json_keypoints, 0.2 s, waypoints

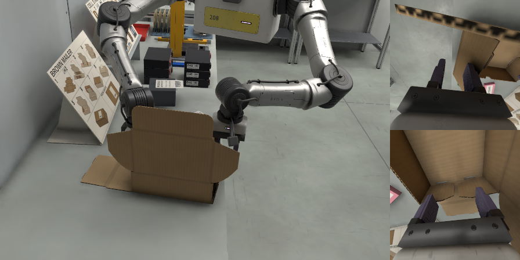R 626 -95 88, 1 0 -100, 98 20 1, 80. L 574 157 146, 0 0 -100, 21 -98 0, 40. Base. Camera 1438 373 762, -80 -29 -53, -37 93 5
{"right": {"points": [624.9, -95.0, 207.7, 576.9, -105.0, 87.4, 674.4, -84.9, 88.0]}, "left": {"points": [574.3, 157.3, 266.3, 580.5, 127.8, 146.3, 568.2, 186.4, 146.2]}, "base": [0.0, 0.0, 0.000]}

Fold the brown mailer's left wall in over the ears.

{"right": {"points": [622.3, -95.3, 199.7, 573.5, -105.5, 79.7, 671.2, -85.2, 79.8]}, "left": {"points": [577.2, 137.3, 259.3, 587.6, 88.2, 139.4, 567.0, 185.9, 139.2]}, "base": [-0.1, 0.0, 0.000]}
